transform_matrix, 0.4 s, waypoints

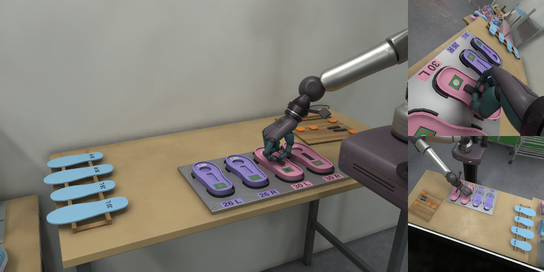R 405 147 30, 0 0 -100, 0 100 0, 4, tips 17 33 107, 19 59 108, 6 44 64, -10 42 57, -22 41 52. Base. Camera -457 739 555, 85 -35 -40, -38 -92 -1
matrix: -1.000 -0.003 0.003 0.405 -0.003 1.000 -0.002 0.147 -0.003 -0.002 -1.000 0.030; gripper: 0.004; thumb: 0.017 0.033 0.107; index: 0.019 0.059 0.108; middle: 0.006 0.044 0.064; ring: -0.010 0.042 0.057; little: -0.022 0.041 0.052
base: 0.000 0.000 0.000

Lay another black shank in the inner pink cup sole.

matrix: -1.000 0.019 0.002 0.405 0.019 1.000 -0.002 0.146 -0.002 -0.002 -1.000 0.024; gripper: 0.000; thumb: 0.017 0.035 0.105; index: 0.019 0.055 0.106; middle: 0.006 0.045 0.064; ring: -0.011 0.042 0.057; little: -0.021 0.041 0.052
